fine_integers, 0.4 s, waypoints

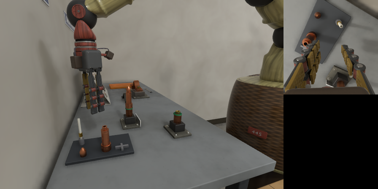R 747 -300 154, -1 1 -100, 25 -97 -1, 46. Base. Camera 843 177 311, -51 -82 -26, -85 53 -1
74655,-30027,15381,-31076,-3975,185,4577,0,0,0

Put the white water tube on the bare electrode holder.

79569,-31546,15167,-31114,-4113,0,4577,55,-67,0
